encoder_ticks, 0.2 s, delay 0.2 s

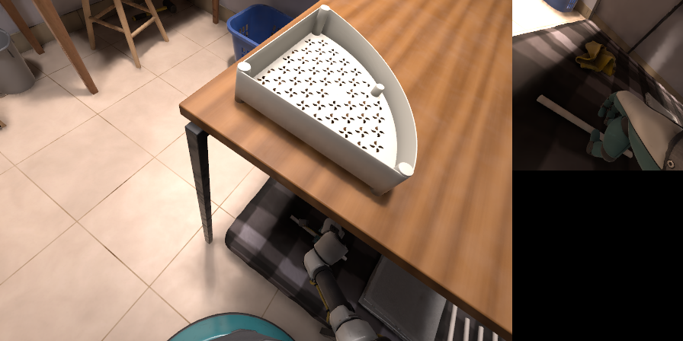R joints 24 16 56 -30 -32 81, 440 -448 158, 0 0 -100, 60 -80 0, 15, tips 17 26 106, 17 68 108, 6 43 75, -10 40 66, -22 39 60. Torso joints 13. Base. Head -17 32. Camera 314 -29 1018, 44 -25 -86, -26 -96 15
2316,2231,2681,1711,1689,2972,15,17,26,106,17,68,108,6,43,75,-10,40,66,-22,39,60,13,0,0,2048,1852,2410

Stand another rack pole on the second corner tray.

2389,2221,2474,1536,1802,3143,15,17,25,106,17,68,107,6,43,75,-10,41,66,-21,39,60,13,0,0,2048,1852,2409
